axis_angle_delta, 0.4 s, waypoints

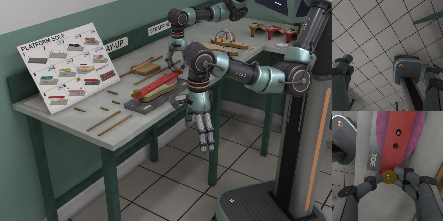R 339 -367 887, 0 0 -100, 78 -63 0, 19, tips 0 -18 145, 12 19 146, -12 17 146. L 528 333 972, 0 0 -100, 0 -100 0, 126, tips 0 75 145, 12 -74 147, -12 -74 147. Base. Camera 913 1261 1584, -27 -84 -47, -95 31 -2

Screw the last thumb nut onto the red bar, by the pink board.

right position: 0.1 0.1 0.1; rotation: 0.00 0.00 -1.00 52.5; gripper: 0.5; thumb: 0.0 2.1 -1.0; index: 0.0 -1.6 -0.6; middle: 0.0 -1.5 -0.6
left position: 0.0 0.0 0.0; rotation: -0.79 0.55 0.27 0.1
base: 0.0 0.0 0.0
